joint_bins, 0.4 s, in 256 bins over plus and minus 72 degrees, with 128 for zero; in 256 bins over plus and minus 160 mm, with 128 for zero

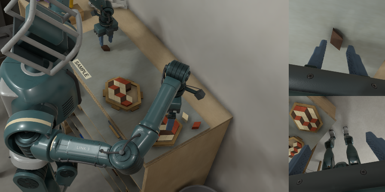R joints 104 19 -75 80 -80 111 -115, 476 -69 396, 0 0 -100, 0 -100 0, 110. L joints 9 112 -65 100 -67 35 -71, 208 599 69, 0 1 -100, 81 58 1, 40. Torso joints 503. Base. Camera 319 -927 1527, 5 63 -77, 100 3 8

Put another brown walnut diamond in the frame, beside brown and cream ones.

128 128 128 128 128 128 128 255 125 122 128 124 124 125 129 93 128 128 128 128
